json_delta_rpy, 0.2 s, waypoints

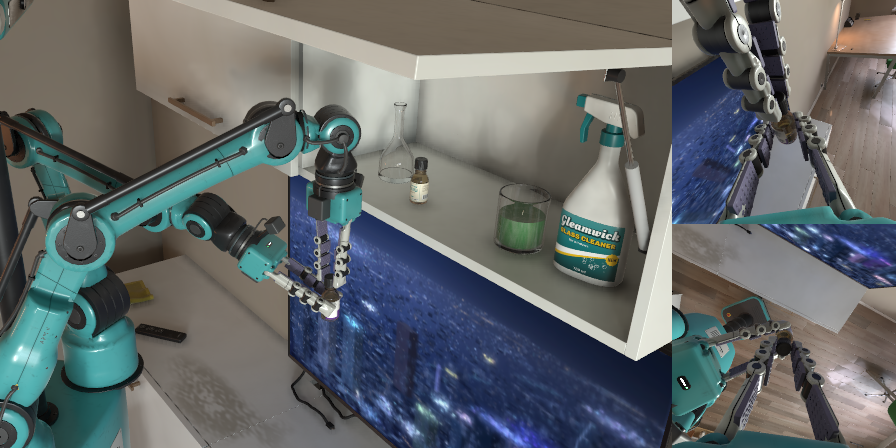R 543 47 1515, -1 1 -100, 85 -53 -1, 22. L 536 47 1460, 87 -13 -48, -15 -99 0, 30. Camera 706 -1082 2141, -13 90 -42, 99 15 3

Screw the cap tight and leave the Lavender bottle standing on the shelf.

{"right": {"position": {"x": 0.2, "y": -0.7, "z": 0.5}, "rotation": {"roll": -0.5, "pitch": -0.2, "yaw": -18.3}, "grip": 0.00}, "left": {"position": {"x": 0.2, "y": 0.5, "z": -0.5}, "rotation": {"roll": 0.1, "pitch": 0.1, "yaw": 0.2}, "grip": 0.00}}
